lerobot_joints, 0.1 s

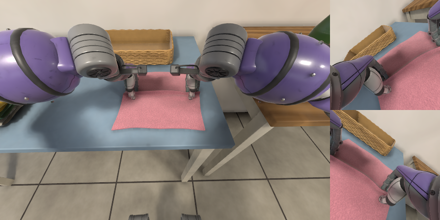R joints 110 41 -73 123 46 -94 75, 527 -88 18, 0 0 -100, 100 -1 0, 18, tips 15 27 125, 21 59 125, 4 60 125, -12 60 122. L joints 115 46 -78 124 49 -88 75, 529 110 17, 1 -1 -100, -100 0 -1, 21, tips 15 -27 125, 21 -62 126, 4 -64 126, -12 -63 121. Torso joints 252. Base. Head 0 52. Camera 205 0 326, 62 0 -79, 0 -100 0
{"right_j1.pos": 110.5, "right_j2.pos": 40.5, "right_j3.pos": -72.7, "right_j4.pos": 122.8, "right_j5.pos": 46.3, "right_j6.pos": -94.0, "right_j7.pos": 74.8, "right_grip.pos": 18, "right_thumb_x.pos": 14.6, "right_thumb_y.pos": 27.1, "right_thumb_z.pos": 124.7, "right_index_x.pos": 20.9, "right_index_y.pos": 59.4, "right_index_z.pos": 125.5, "right_middle_x.pos": 4.2, "right_middle_y.pos": 60.3, "right_middle_z.pos": 125.2, "right_ring_x.pos": -12.2, "right_ring_y.pos": 60.0, "right_ring_z.pos": 121.8, "left_j1.pos": 114.7, "left_j2.pos": 46.1, "left_j3.pos": -77.6, "left_j4.pos": 124.0, "left_j5.pos": 48.9, "left_j6.pos": -87.6, "left_j7.pos": 74.8, "left_grip.pos": 22, "left_thumb_x.pos": 15.1, "left_thumb_y.pos": -26.7, "left_thumb_z.pos": 124.9, "left_index_x.pos": 21.0, "left_index_y.pos": -62.0, "left_index_z.pos": 126.0, "left_middle_x.pos": 4.1, "left_middle_y.pos": -63.6, "left_middle_z.pos": 125.6, "left_ring_x.pos": -12.3, "left_ring_y.pos": -62.6, "left_ring_z.pos": 121.3, "t1.pos": 251.6, "forward.pos": 0.0, "left.pos": 0.0, "turn_left.pos": 0.0, "pan.pos": -0.1, "tilt.pos": 52.0}

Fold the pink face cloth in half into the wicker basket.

{"right_j1.pos": 110.2, "right_j2.pos": 40.6, "right_j3.pos": -73.0, "right_j4.pos": 122.8, "right_j5.pos": 45.9, "right_j6.pos": -93.7, "right_j7.pos": 74.9, "right_grip.pos": 7, "right_thumb_x.pos": 14.6, "right_thumb_y.pos": 32.9, "right_thumb_z.pos": 124.0, "right_index_x.pos": 20.9, "right_index_y.pos": 54.0, "right_index_z.pos": 125.0, "right_middle_x.pos": 4.2, "right_middle_y.pos": 55.3, "right_middle_z.pos": 125.2, "right_ring_x.pos": -12.2, "right_ring_y.pos": 55.0, "right_ring_z.pos": 121.8, "left_j1.pos": 114.4, "left_j2.pos": 46.1, "left_j3.pos": -77.8, "left_j4.pos": 123.8, "left_j5.pos": 48.8, "left_j6.pos": -87.5, "left_j7.pos": 74.8, "left_grip.pos": 9, "left_thumb_x.pos": 15.1, "left_thumb_y.pos": -33.7, "left_thumb_z.pos": 124.4, "left_index_x.pos": 21.1, "left_index_y.pos": -54.9, "left_index_z.pos": 125.5, "left_middle_x.pos": 4.1, "left_middle_y.pos": -58.1, "left_middle_z.pos": 125.0, "left_ring_x.pos": -12.3, "left_ring_y.pos": -58.6, "left_ring_z.pos": 121.3, "t1.pos": 251.4, "forward.pos": 0.0, "left.pos": 0.2, "turn_left.pos": 0.0, "pan.pos": 0.0, "tilt.pos": 52.0}
